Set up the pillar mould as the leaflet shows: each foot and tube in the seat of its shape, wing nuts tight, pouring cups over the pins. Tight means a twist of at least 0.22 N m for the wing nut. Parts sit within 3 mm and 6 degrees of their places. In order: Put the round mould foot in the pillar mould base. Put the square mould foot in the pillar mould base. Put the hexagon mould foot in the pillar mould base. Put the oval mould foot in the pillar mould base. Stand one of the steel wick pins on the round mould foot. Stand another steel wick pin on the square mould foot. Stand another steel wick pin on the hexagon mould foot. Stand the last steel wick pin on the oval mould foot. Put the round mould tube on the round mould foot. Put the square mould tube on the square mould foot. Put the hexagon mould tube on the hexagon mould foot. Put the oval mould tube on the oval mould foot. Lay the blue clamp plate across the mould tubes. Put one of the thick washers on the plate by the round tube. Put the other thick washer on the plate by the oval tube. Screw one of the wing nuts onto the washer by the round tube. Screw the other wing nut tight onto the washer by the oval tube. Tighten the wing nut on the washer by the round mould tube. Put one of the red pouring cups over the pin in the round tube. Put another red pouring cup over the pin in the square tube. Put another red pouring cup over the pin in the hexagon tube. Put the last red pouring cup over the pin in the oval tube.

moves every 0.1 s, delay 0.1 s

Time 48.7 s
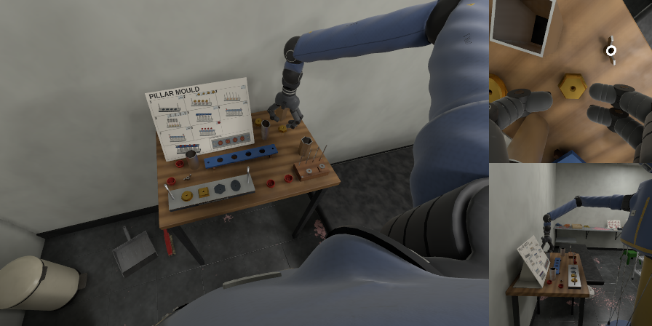C554 R550685445500600500587499452043t500467658i515531660m485532661e618545379 E478553

hold
R500501498500499500500
R501504498501498500500
R501505498
R500506498500499500500e496502503
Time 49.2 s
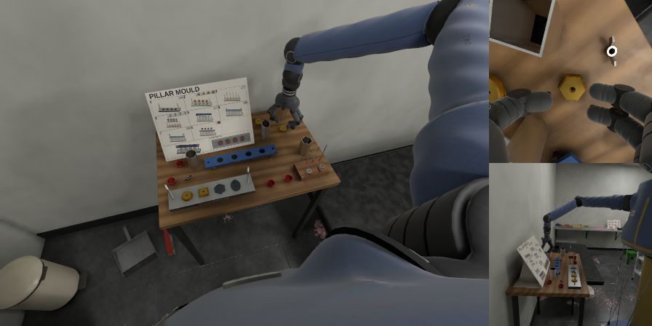C554 R550686445500600500588500453043t500467658i515531660m485532661e618546379 E478553

R499509498
R499512499
R500512499
R500509499
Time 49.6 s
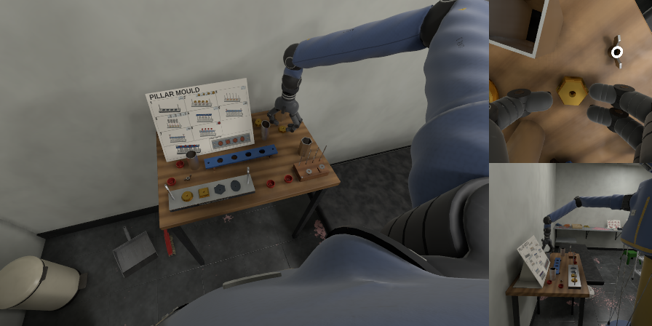C554 R550692445500600500589500454043t500467658i515531660m485532661e616548380 E478553

R500505498
R500502498
hold
hold
